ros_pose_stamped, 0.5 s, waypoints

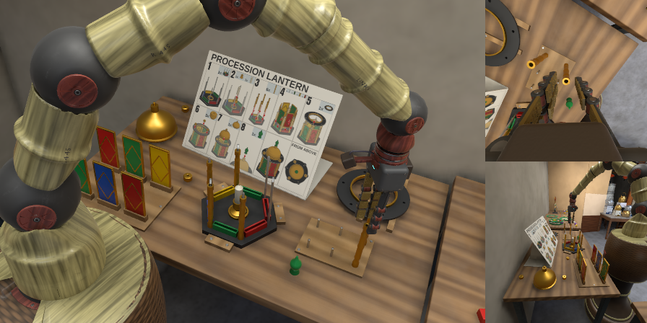R 527 -395 172, 0 0 -100, -77 -64 0, 35. Base. Camera -234 -559 929, 64 42 -65, 58 -81 4
pose: {position: {x: 0.5266, y: -0.3952, z: 0.1721}, orientation: {x: -0.905, y: 0.426, z: 0.001, w: 0.002}}
gripper: {position: 0.0347}
base: {forward: 0.0000, left: 0.0000, turn_left: 0.000}

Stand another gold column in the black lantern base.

pose: {position: {x: 0.5264, y: -0.3946, z: 0.1247}, orientation: {x: -0.905, y: 0.425, z: -0.001, w: 0.001}}
base: {forward: 0.0000, left: 0.0001, turn_left: 0.000}
